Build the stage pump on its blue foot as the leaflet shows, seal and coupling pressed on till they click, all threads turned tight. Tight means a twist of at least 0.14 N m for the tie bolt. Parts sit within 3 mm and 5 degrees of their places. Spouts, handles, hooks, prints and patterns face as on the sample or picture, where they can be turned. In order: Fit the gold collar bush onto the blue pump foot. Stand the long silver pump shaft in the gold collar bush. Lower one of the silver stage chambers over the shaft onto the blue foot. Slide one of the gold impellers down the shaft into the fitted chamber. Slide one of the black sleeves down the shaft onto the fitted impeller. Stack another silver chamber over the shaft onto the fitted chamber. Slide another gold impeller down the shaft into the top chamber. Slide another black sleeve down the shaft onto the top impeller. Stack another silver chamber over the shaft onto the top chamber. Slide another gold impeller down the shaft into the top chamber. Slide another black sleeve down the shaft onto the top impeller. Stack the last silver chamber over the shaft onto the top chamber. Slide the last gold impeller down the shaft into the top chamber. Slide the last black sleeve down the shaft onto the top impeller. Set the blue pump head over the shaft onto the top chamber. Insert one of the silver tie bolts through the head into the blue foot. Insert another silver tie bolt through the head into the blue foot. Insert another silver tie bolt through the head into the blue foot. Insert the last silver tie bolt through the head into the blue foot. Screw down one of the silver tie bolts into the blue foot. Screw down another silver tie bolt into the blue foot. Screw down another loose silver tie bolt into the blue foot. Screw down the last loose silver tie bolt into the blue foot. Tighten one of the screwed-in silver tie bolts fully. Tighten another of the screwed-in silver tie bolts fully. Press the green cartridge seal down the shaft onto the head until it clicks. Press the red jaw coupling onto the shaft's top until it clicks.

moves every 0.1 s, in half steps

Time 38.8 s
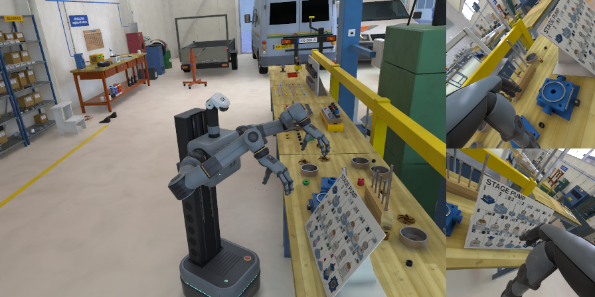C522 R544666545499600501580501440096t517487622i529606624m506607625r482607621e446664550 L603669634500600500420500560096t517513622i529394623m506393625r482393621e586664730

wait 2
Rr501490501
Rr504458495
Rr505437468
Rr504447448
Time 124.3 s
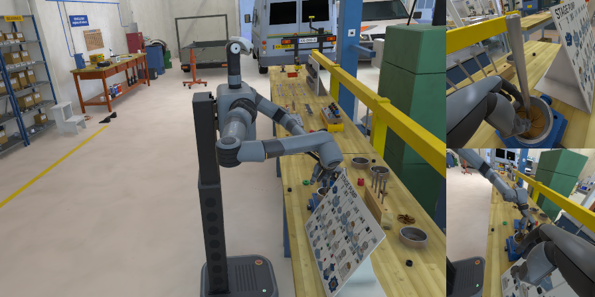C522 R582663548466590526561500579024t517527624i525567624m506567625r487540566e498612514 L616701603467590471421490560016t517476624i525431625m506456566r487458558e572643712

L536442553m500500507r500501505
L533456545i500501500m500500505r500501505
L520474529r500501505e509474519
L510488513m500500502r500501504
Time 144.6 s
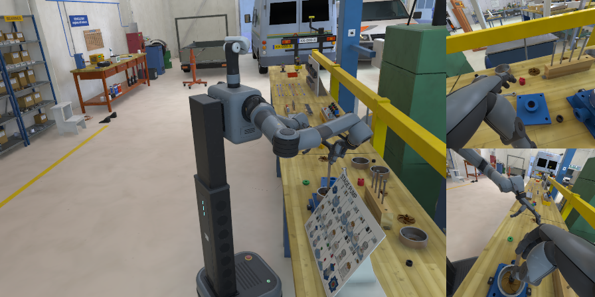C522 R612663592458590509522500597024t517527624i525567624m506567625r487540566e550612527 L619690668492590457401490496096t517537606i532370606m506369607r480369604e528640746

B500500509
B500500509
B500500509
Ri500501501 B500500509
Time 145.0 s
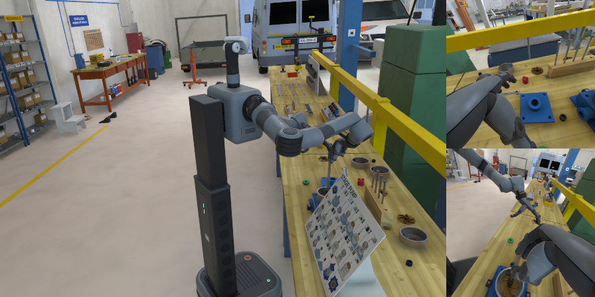C522 R614663595458590508520500598023t517527624i525565624m506567625r487540566e553612528 L618690671493590456401490493096t517537606i532370606m506369607r480369604e525640747

Ri500503501 B500500509
Ri500505502 B500500510
Ri501508502 L500500503 B500500510
Ri501511502 B500500510
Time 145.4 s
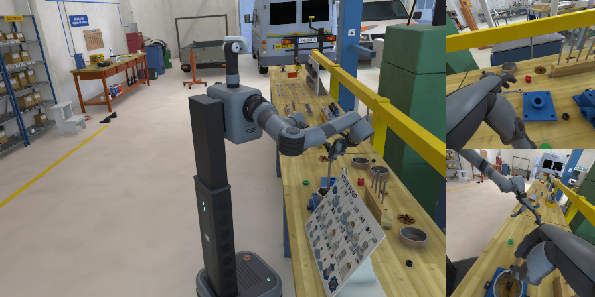C522 R614663597458590507517500599019t517526624i525558623m506567624r487540566e556612530 L617690674495590456401490491096t517537606i532370606m506369607r480369604e522640748

Ri501515503 B500500509
Ri502518503 B500500509
Ri502522504 B500500508
Ri502525505 B500500508
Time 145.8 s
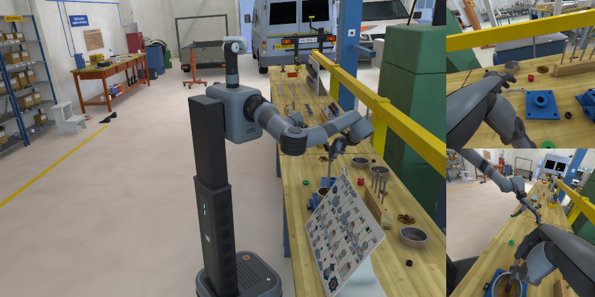C522 R615663599458590506515500599016t517526624i524553620m506565624r487540566e558612531 L615690677496590456401490489096t517537606i532370606m506369607r480369604e519640749

Ri503529506 B500500508
Ri503532506m500503501 B500500509
Ri503536506m500504501 B501500509
Ri504540506m500505502 B501500508
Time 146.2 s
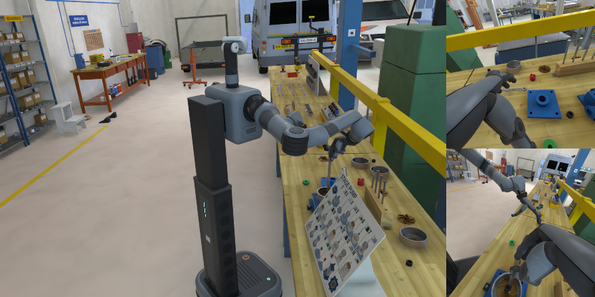C522 R615663600457590505512501599014t517526624i524552620m506564623r487540566e560613532 L615690678497590457401490487096t517537606i532370606m506369607r480369604e517640749

Ri504543506m500506502 B500500508
Ri504547505m500507503 B500500508
Ri505550504m500508503 B500500509
B500500508
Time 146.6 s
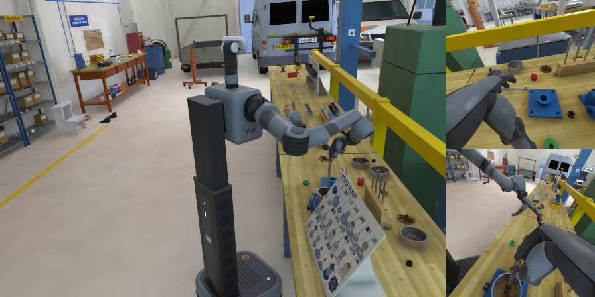C522 R615663600457590504511501599014t517526624i524551620m506563623r487540566e561613533 L614690679497590457402490486096t517537606i532370606m506369607r480369604e516640749

Rm500509503 B500500508
Rm500510503
Rm500511504 B500500507
Rm500512504
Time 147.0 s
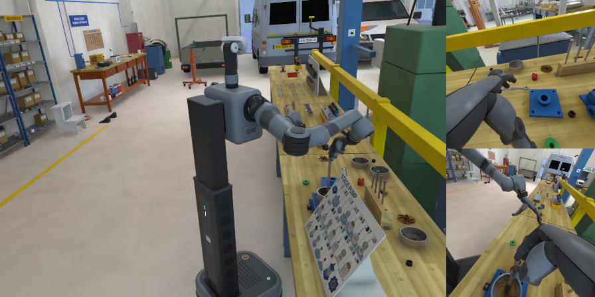C522 R615663600457590504511501599013t517526624i524550619m506563623r487540566e561613533 L614689680498590457402490485096t517537606i532370606m506369607r480369604e515640749

Rm500513504
Rm500515505 B501500508
B501500517
Rm500516505 B500500531
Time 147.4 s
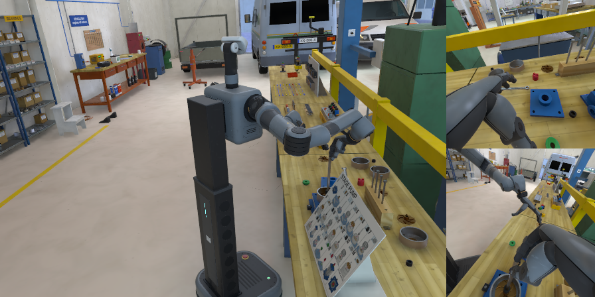C522 R616663602457590503509501600016t517526624i523544617m506574627r487540566e563613534 L613689681498590457402490484096t517537606i532370606m506369607r480369604e514640750

R511500541i505556507m500496498 B500500546
Ri500499500m500491497 L501504516 B500500556
R497498502i498474501m500491497 B499500562
R495498491i497472500 L493494492 B499500568
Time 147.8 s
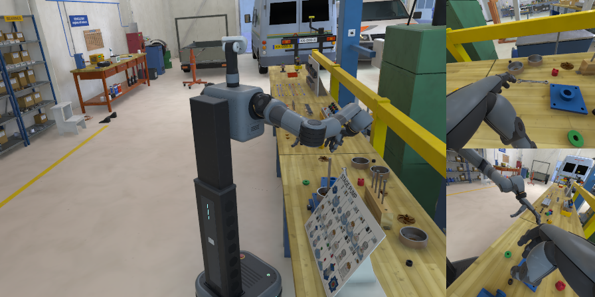C522 R621663628457590497494501600034t517526624i527584626m506569625r487540566e580612547 L606691703505590456406489469096t517537606i532370606m506369607r480369604e497640751

B499500573
R501500502i499493499m500499500 B499500576
B500500575
B501500571
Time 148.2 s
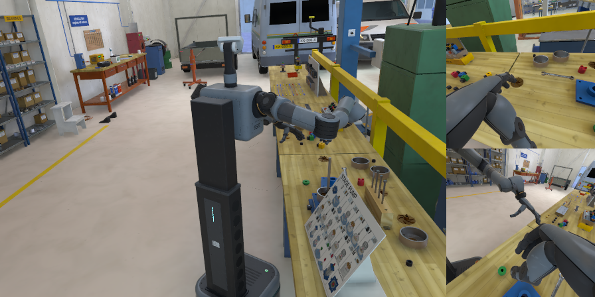C522 R621663655459590488473501596024t517526624i525568625m506567624r487540566e598612567 L589690724514590458415490449096t517537606i532370606m506369607r480369604e472640749

B500500563
B500500553
R501500494 B500500541
L502500498 B500500527
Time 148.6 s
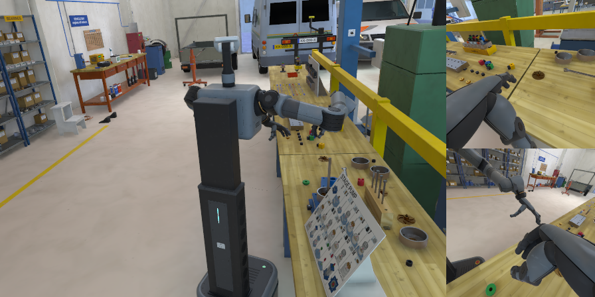C522 R616663675462590481457501590024t517527624i525567625m506567625r487540566e609612585 L574690738521590461424490435096t517537606i532370606m506369607r480369604e454640743

R502502498 L504502500 B500500513
R502500496 B504500502
B515500499
B528500499
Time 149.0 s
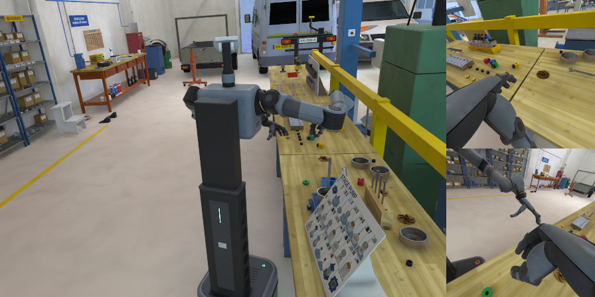C522 R616663678462591481455500589024t517526624i525567625m506567625r487540566e610613589 L573690742522590462426490434096t517537606i532370606m506369607r480369604e453640745

B540500499
B550500500
B558500500
B562500500
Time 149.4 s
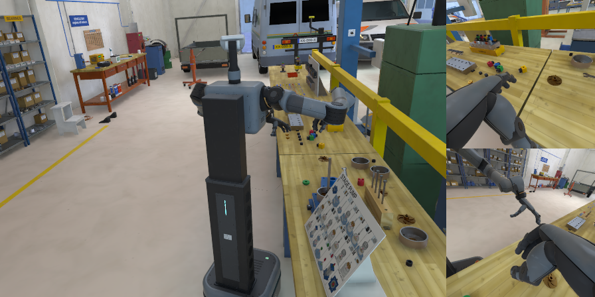C522 R625663698462590481455500590024t517526624i525567625m506567625r487540566e618613608 L581690761522590462426490434096t517537606i532370606m506369607r480369604e461640763

R500500500 B563500500
L500498496 B562500500
B557500500
B549500500
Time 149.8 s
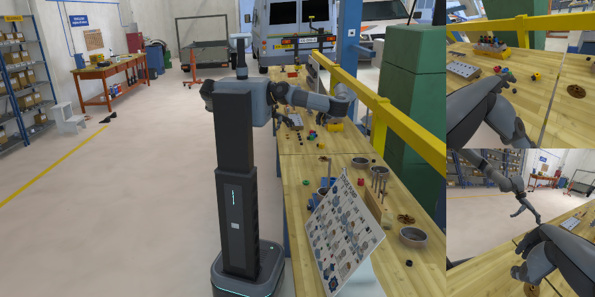C522 R636663723462590480455501590024t517526624i525567625m506567625r487540566e629612632 L592690785522590462426489434096t517537606i532370606m506369607r480369604e472640788

B539500500
B527500499
B514500499
B504500498
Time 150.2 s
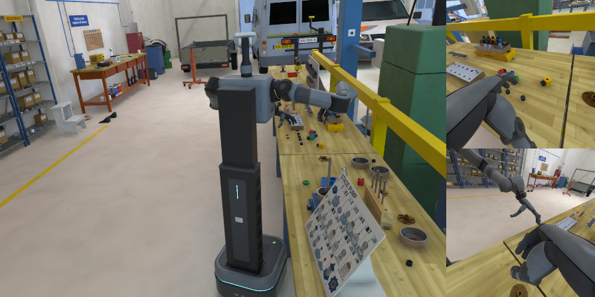C522 R641664735462590480455501590024t517526624i525567625m506567625r487540566e634612644 L597691797521590461426489434096t517537606i532370606m506369607r480369604e477640799

B499500494
B499500486
B500500478
R502502502 B500500471
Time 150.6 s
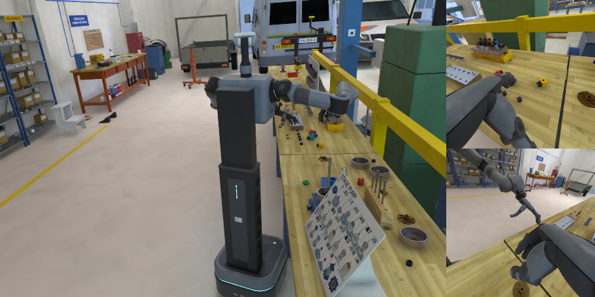C522 R642663729461590482459501591024t517526624i525567625m506567625r487540566e632612640 L600690793520590461423490437096t517537606i532370606m506369607r480369604e481641800

B500500466
L502500498 B500500460
B500500454
B500500447
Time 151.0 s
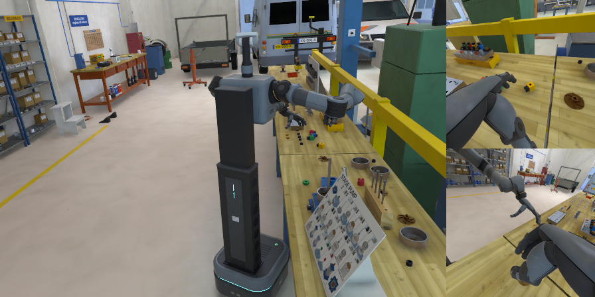C522 R645663715459590486469501595024t517526624i525567625m506567625r487540566e625613627 L611690784516590459417490446096t517537606i532370606m506369607r480369604e493641804

R500500498 B500500442
B500500438
B500500434
R499500498 B500500429
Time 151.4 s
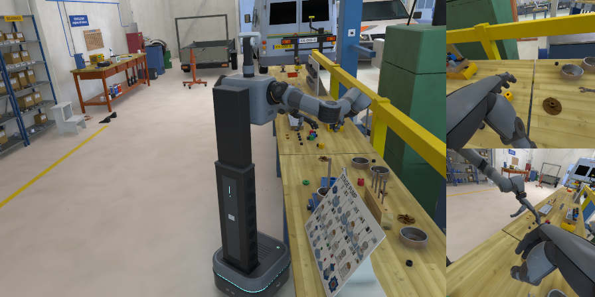C522 R646663695458590493485501599024t517526624i525567625m506567625r487540566e610613609 L624690768509590457409489460096t517537606i532370606m506369607r480369604e513641807

L499498498 B500500425
B500500421
B500500419
B500500416
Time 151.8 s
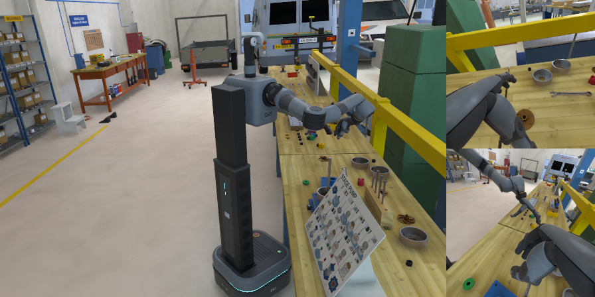C522 R642663663457590504510501599024t517526624i525567625m506567625r487540566e588613591 L639690739498590456402490484096t517537606i532370606m506369607r480369604e539641806

B500500415
R499498498 L499500498 B500500414
B500500413
B500500413
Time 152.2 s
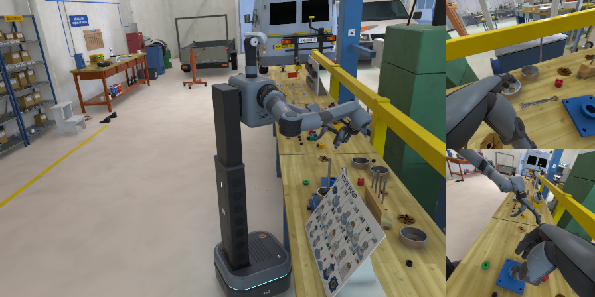C522 R630663633460590515535500594024t517526624i525567625m506567625r487540566e559613577 L646690708487590458401490509096t517537606i532370606m506369607r480369604e566641797

B500500413
B500500415
R499500502 B500500417
B500500419
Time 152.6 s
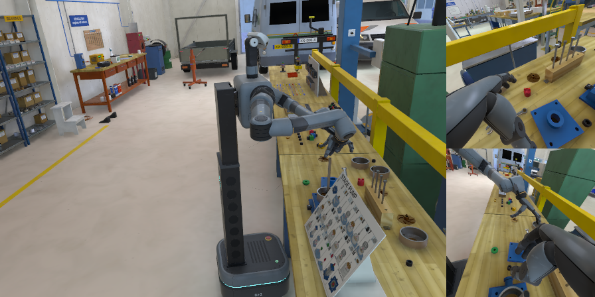C522 R610663608465590524558500582024t517526624i525567625m506567625r487540566e528613571 L645690676476590463406489534096t517537606i532370606m506369607r480369604e590641783

B500500421
B500500425
B500500430
B500500434
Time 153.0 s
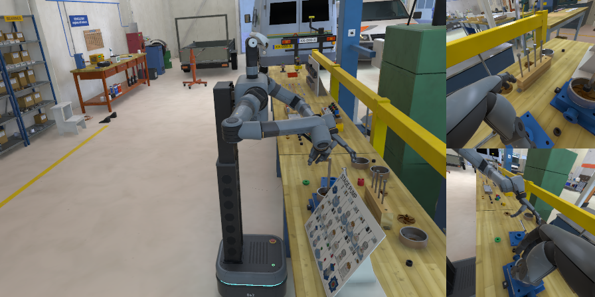C522 R588663590471590532574500567024t517526624i525567625m506567625r487540566e500613573 L637690648469590469416489554096t517537606i532370606m506369607r480369604e608641765

L501500502 B500500438
B500500443
B500500449
R502500502 B500500455
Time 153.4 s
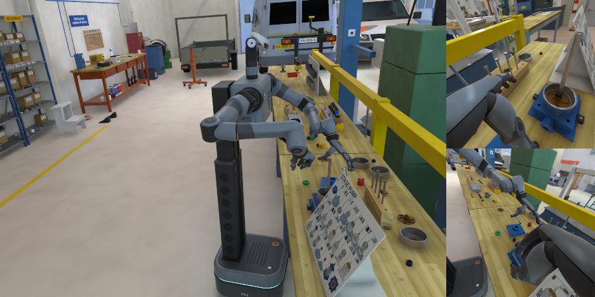C522 R569663580477590536585500553024t517526624i525567625m506567625r487540566e478613578 L627690629464590475427490568096t517537606i532370606m506369607r480369604e618641749

B500500461
B500500467
B500500473
L500498502 B500500480
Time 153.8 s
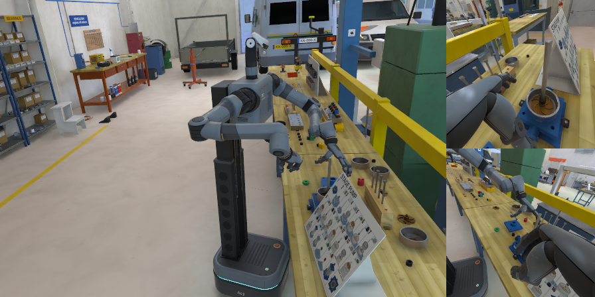C522 R556663575481590538590500544024t517526624i525567625m506567625r487540566e467613583 L620690618462590479434490575096t517537606i532370606m506369607r480369604e623641738

B500500487
R502498502 L502500504e504492502 B500500494
hold
hold
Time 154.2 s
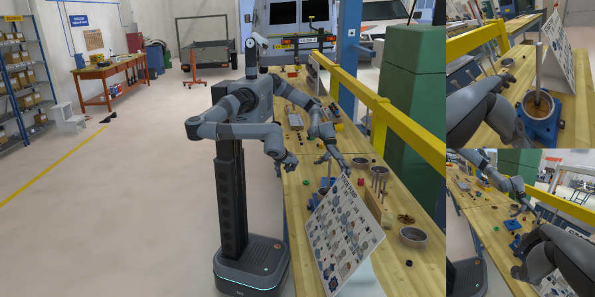C522 R554663575482590539591500542024t517526624i525567625m506567625r487540566e464612584 L618690616461590480436490576096t517537606i532370606m506369607r480369604e625640736

hold
L500500500
hold
R500500500
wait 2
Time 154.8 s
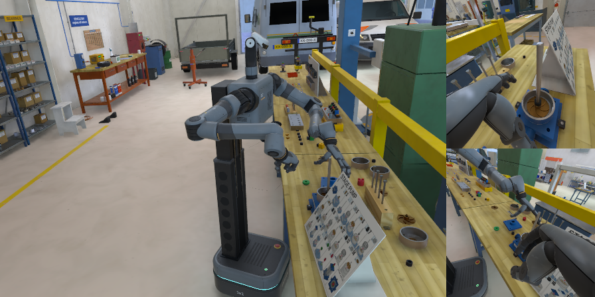C522 R554663575482590539591501542024t517526624i525567625m506567625r487540566e464612584 L618690616461590480436490576096t517537606i532370606m506369607r480369604e625640736

L509502507500498500500t500496503i500504504m500505504r500504504
L519504517500494500500t500493507i499509508m500510508r501510508
L538508531500486498500t500488510i499512510m500513510r501512510
L555512544500480498500i500502501m500501500r501506504
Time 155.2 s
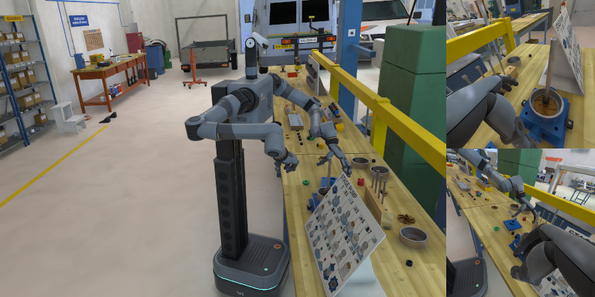C522 R554663574482590539591500542024t517526624i525567625m506567625r487540566e464612584 L624692621463590477431490571096t517528614i531379614m506379616r481379612e624640740

L570516557500476498500t499486508i500508504m500505502r501505504
L579518564498474498500t500501500i500504502m500503502
L581518566498472496500t500501499i500503503m500504503e490498557
L581520566500472496500t500500499i500498500m500499500
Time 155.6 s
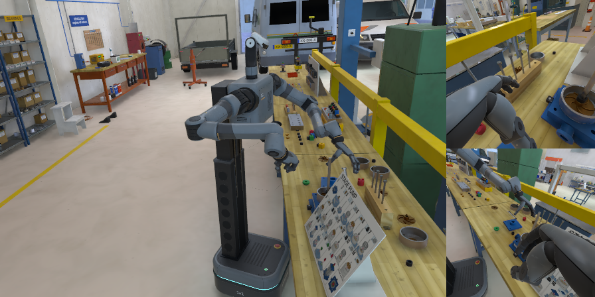C522 R554663575482590539591501542024t517526624i525567625m506567625r487540566e464612584 L641695634471590469418493557096t517525616i530383616m506381617r481382615e622641751

L583518566500472496500t500500499i500500501m500501501
L581520566500472498500
L581520566500472498500t500501499i500502501m500502502
L581520566500474496500
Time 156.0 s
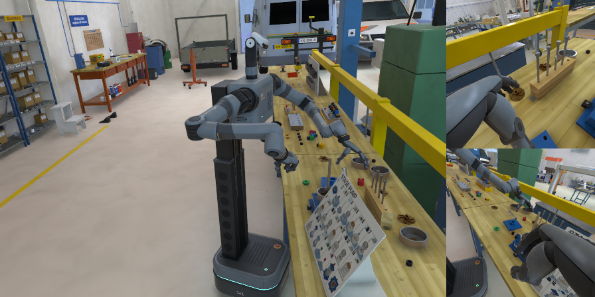C522 R554663575482590539591500542024t517526624i525567625m506567625r487540566e464612584 L659700648479591464408494538096t517523617i530383617m506382618r481382615e619641760

L581518566500474496500e490498527
L581518564500472496500e491498521
L581520566500470498500e491500517
L581520564498472498500e491504513
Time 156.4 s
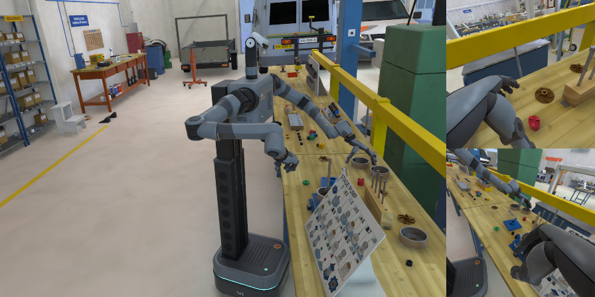C522 R554663575482590539591501542024t517526624i525567625m506567625r487540566e464612584 L677704662489591460402496519096t517523617i530383617m506382618r481382615e617641765

L581518564498472496500e493506509
L581518566500472496500
L581518566500472496500
L581518564500472496500
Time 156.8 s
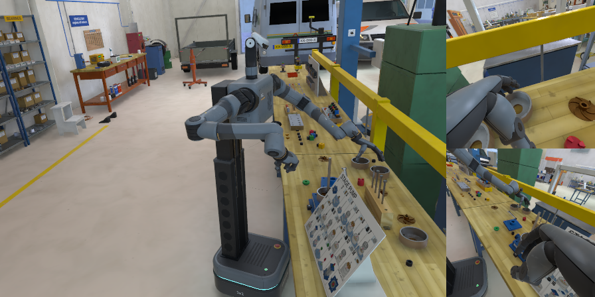C522 R554663575482590539591501542024t517526624i525567625m506567625r487540566e464613584 L695708677499591458400498498096t517523617i530383617m506382618r481382615e616642766

L572518557500476496500
L562516550500480498500
L545510535500484498500e505500490
L526506520500490498500
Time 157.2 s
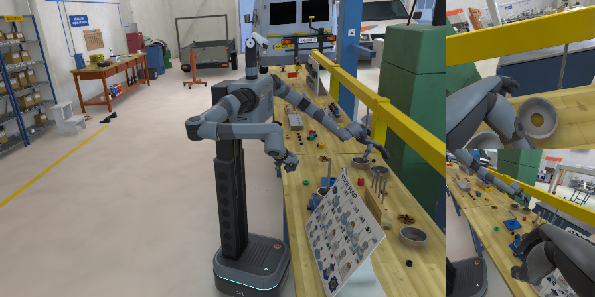C522 R554663575482590539591501542024t517526624i525567625m506567625r487540566e464613584 L707711686506591458401500485096t517523617i530383617m506382618r481382615e616643763

L511502509
hold
L500498500
hold
L500500500
L500504494
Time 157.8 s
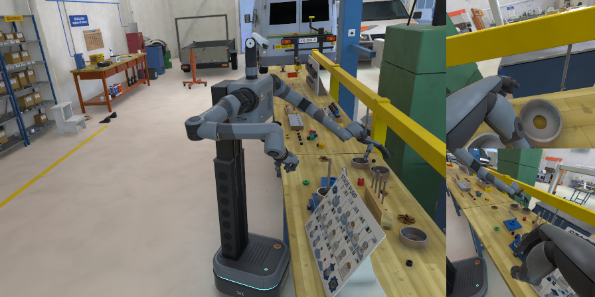C522 R554663575482590539591501542024t517526624i525567625m506567625r487540566e464613584 L708711687507590458401500484096t517523617i530383617m506382618r481382615e617643763

L501510488500498500500
L504516476
L506524468
L505528464
